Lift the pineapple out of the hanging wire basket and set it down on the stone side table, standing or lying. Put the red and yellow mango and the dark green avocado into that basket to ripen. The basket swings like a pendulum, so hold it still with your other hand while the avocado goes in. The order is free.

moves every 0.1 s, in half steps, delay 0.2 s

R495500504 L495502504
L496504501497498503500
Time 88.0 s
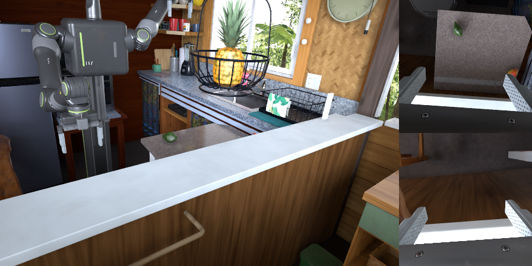C523 R403613461500600500581500559110e355585512 L474499625501600501581499558110e450468694

L500508494493492504500
L505512488489486509500
L510518484487480516500
L512522480485476520500
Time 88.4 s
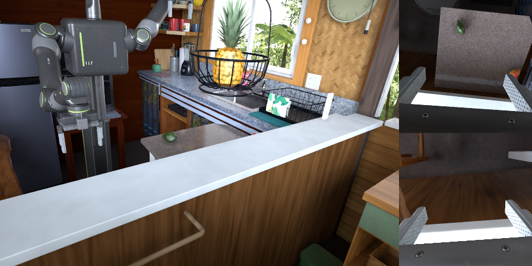C523 R403613461500600500581500558110e355585512 L475500624499600497579503562110e452470694

R498500501 L513522478484474521500
L512520480487474522500
L510520481487476522500
L509520482487476522500
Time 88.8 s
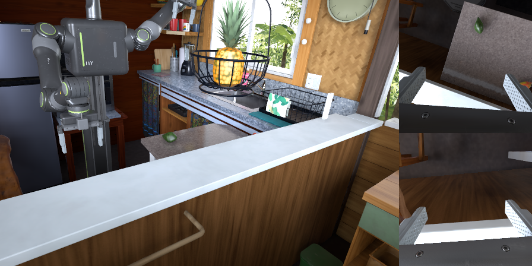C523 R403613461500600500581500558110e355585512 L479505618485598485564521573110e463478694

L507518484490476522500
L508520485491476523500
L510522487492476522500
L511520483492476522500
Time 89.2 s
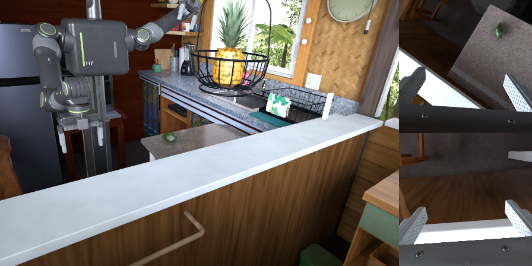C523 R403613461500600500581500558110e355585512 L482508612473592473545537581110e475488693

L507514468488476523500
L507520474493474519500
L509522482495474519500
L511520485494474524500
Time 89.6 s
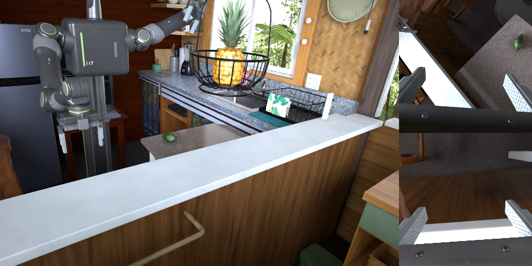C523 R404613461500600500581500559110e355585512 L487511604464584461522549585110e480494691

L512522490492474525500e532548489
L518518493493476526500e568616466
L521516482493476526500e570622449
L521516469495474525500
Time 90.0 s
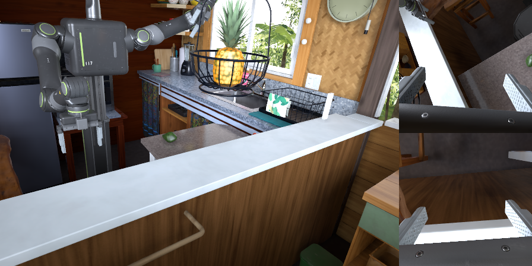C523 R403613461500600500581500558110e355585512 L491514597458575450496554584110e485501689

L516512460495474525500
L515506456494474524500
L518502453494474524500
L523502452494474524500
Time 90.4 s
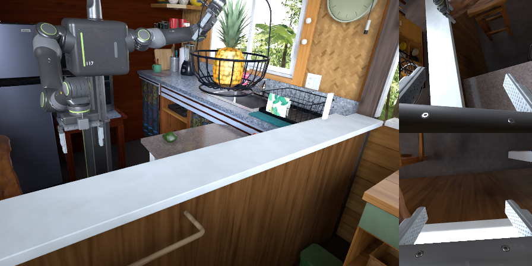C523 R404613461500600500581500559110e355585512 L498515588455564438469554578110e494518681

L527500448491474523500
L529500450492476522500
R497500503 L529498450494476524500
L527498448492474525500
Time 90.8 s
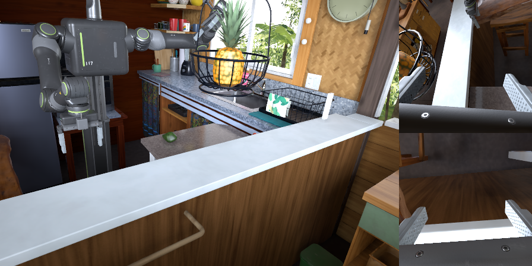C523 R403613461500600500581500558110e355585512 L505515575457553426445549567110e500529671

L526496450491474523500
L527494451492474522500
L528494453492474522500
L530496452491474523500
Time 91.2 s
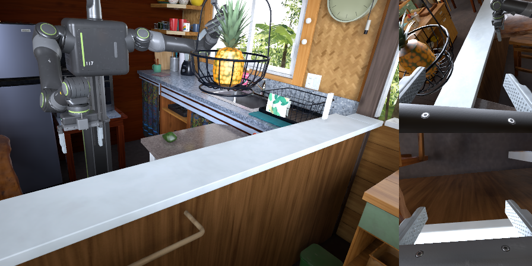C523 R403613461500600500581500558110e355586512 L512514563463541416425540553110e503537662

L531494453491476523500
L532494455491476523500
L534494453489474525500
L532492455489474525500
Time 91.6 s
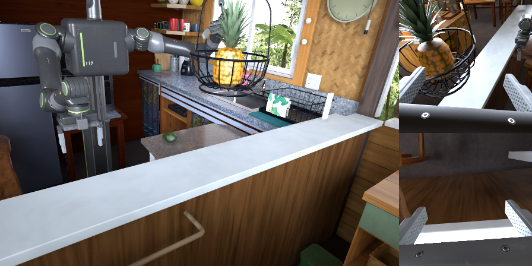C523 R403613461500600500581500558110e355586512 L520513552473530408410527535110e504543653

L532492457491476523500
L532494460490478522500
L530494464490478522500
L522496474491482518500
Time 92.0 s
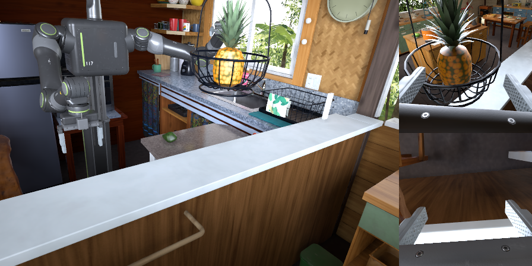C523 R403613461500600500581500558110e355586512 L528512541486519403402511517110e504548644

L513496484495488509500
L506498495497494505500
L498498501
hold
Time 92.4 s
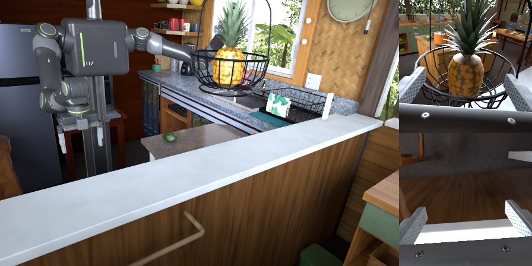C523 R403613461500600500581500558110e355586512 L533511535495513401400500505110e503551638

hold
L496500501
L494502490499498498500
L493504472
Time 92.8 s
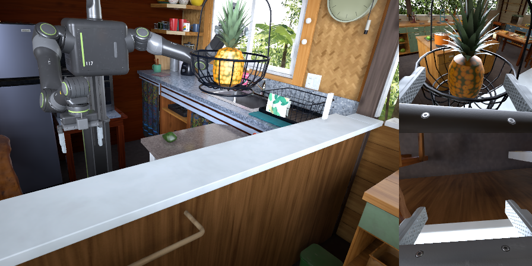C523 R403613461500600500581500558110e355586512 L533511535495512401400500505110e503551638

L488510448
L483516423497500500500
L481518409494498500500
L481518406
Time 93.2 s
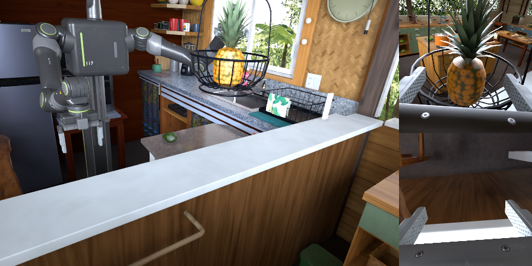C523 R403613461500600500581500558110e355586512 L532513526496512401400500505110e502553631

L482514410497498500500
L485510416
L488508427
L490506435
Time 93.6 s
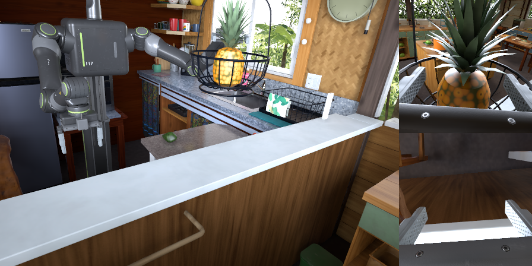C523 R403613461500600500581500558110e355586512 L530517505496509400400500504110e496556611

L492504447
L492502460
L493502472
L496502483
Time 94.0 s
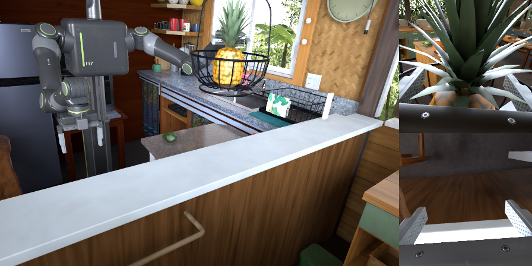C523 R403613461500600500581500558110e355586512 L529518490496509400400500504110e491553597

L495500494
hold
hold
hold
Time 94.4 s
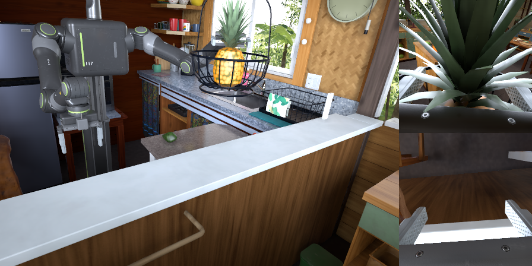C523 R403613461500600500581500558110e355586512 L528519486497509400400500504110e489551593

L494498505499500498460
L494498505500500500460
L494498505500500500460
hold
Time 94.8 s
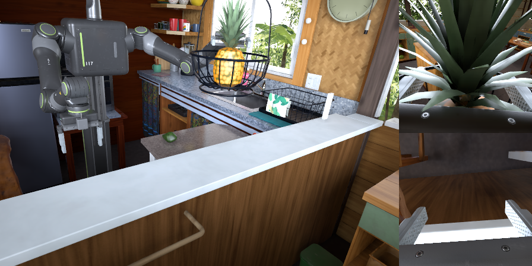C523 R403613461500600500581500558110e355586512 L528519486497508400400501504110e489551593

L495500504500500500460
L494500505500500500460
L493500504500500500490
L494500502500500500490
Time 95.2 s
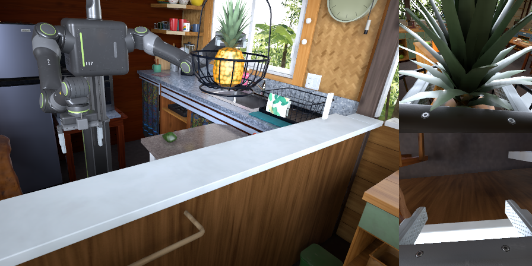C523 R403613461500600500581500558110e355586512 L528519487496509400400501504077e489551593

L494498505500500500490
L494492505
L498482510
L502464524496500501500
L505444540491500502500
L507430552490500501500
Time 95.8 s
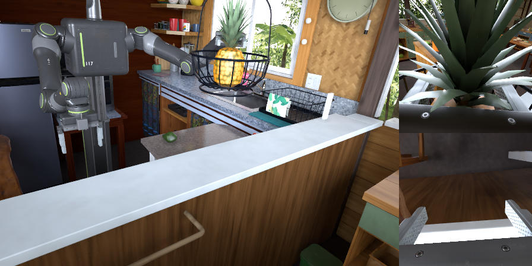C523 R403614461500600500581500558110e355586512 L529518487496509401400500504077e490550593

L509428555490500501500
L508430553488500502500
L509436548491500502500
L509436545493500501500
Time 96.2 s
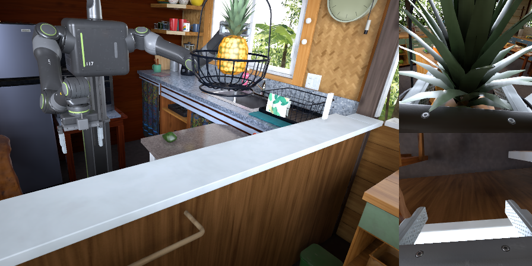C523 R404613461500600500581500558110e355586513 L533506495496503400400499504077e494547599

L506436545493500501500
L506438547
L505438553494502500500
L505442559
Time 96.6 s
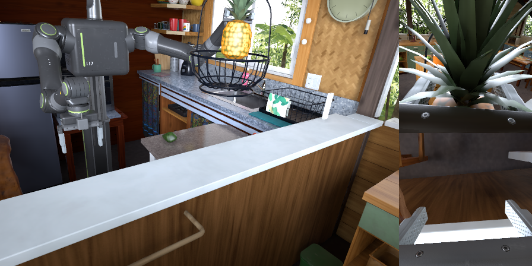C523 R403613461499600500581500558110e355586512 L536494505496498400400497504077e498541605

L509452563499502498500
L511464569500502497500
L515480574502502496500
L517502577506504495500
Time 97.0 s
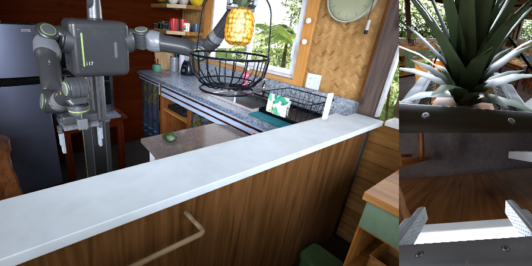C523 R403613461500600500581500558110e355586512 L539482517494496400400498506076e501534611

L517522580508506494500
L513546575506506492500
L507564570505504491500
L498576557505504493500
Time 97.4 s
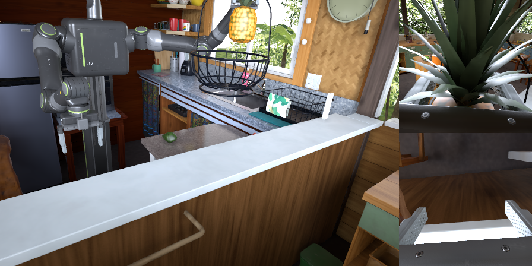C523 R403613461500600500581500558110e355586512 L544483533490501400400501510076e504532623

L490582547503506495500
L481586539503508495500
L477588535503508495500
L473588530502506496500
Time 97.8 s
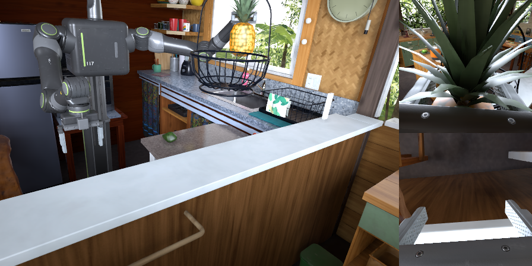C523 R404613461500600500581500559110e355586512 L545499545486505401401505514076e505541639

L470588530502506496500
L468584530502506496500
L469576529500506497500
L471562524502504499500
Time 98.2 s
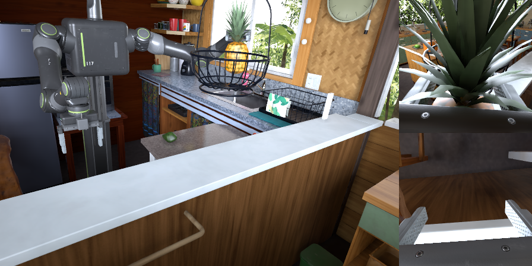C523 R403613461500600500581500558110e354586512 L540519551481507402402508520076e502550652

L474548519502504499500
L480530514
L485516510
hold
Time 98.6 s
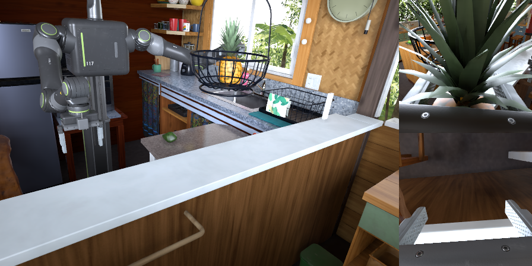C523 R403613461500600500581500559110e355586512 L535534555477508403403509524076e499556661

L492496506
hold
hold
L494496505499500498500
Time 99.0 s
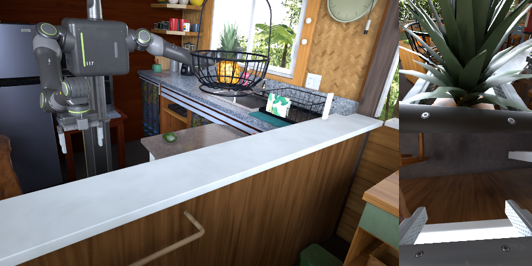C523 R403613461500600500581500558110e355586512 L534537556477509403403509524076e498557663

R495506504e515490493 L494502505e505520462
R494516502e515498493 L494510505e505528462
R494524502e515506493 L494518505e505536462
R496528501e516512492 L494524505e505542462
R497536503e516520492 L494532505e505550462
